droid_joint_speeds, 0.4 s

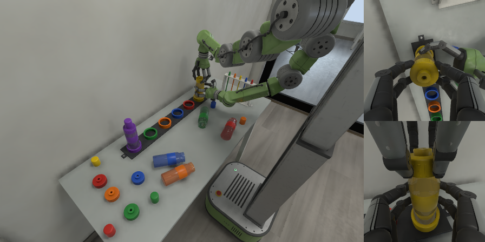R joints -29 -10 12 59 62 47 18, 555 -118 846, 96 -18 -21, -19 -98 0, 49, tips 19 -32 146, 18 33 146, -18 34 146, -18 -33 146. L joints -34 45 2 44 144 110 167, 557 -118 913, 0 1 -100, -98 20 0, 39, tips 18 27 146, 18 -28 146, -18 -28 146, -18 28 146. Torso joints 824. Base. Camera -3 755 1507, 46 -57 -69, -76 -64 2

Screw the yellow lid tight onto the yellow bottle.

[0.00, 0.00, 0.00, 0.00, 0.00, 0.00, 0.00, 0.73, 0.000, 0.000, 0.000, 0.000, 0.000, 0.000, 0.000, 0.000, 0.000, 0.000, 0.000, 0.000, 0.01, -0.07, 0.11, -0.06, 0.05, -0.05, -1.81, 0.81, 0.000, 0.000, 0.000, 0.000, 0.000, 0.000, 0.000, 0.000, 0.000, 0.000, 0.000, 0.000, 0.000, 0.000, 0.000, 0.000]
